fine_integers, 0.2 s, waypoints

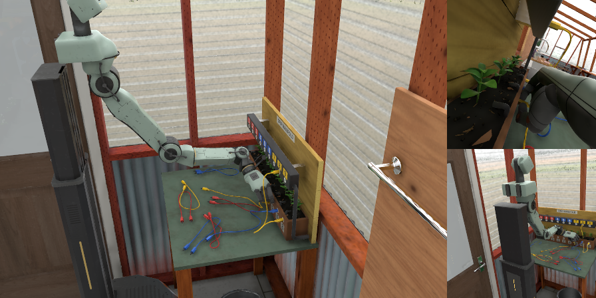R 727 -159 71, 33 -32 -89, -1 -94 34, 0, tips 19 43 129, 24 67 133, 8 54 76, -13 51 68. Base. Camera 235 -1622 1121, 17 88 -45, 98 -20 -2
72733,-15915,7059,27616,701,4682,0,1861,4297,12868,2425,6720,13269,824,5352,7616,-1328,5147,6760,0,0,0

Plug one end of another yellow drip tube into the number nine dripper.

73225,-15787,7154,27610,780,4777,37,2111,4897,12568,2575,5970,12869,821,5392,7688,-1326,5149,6832,-12,0,-1
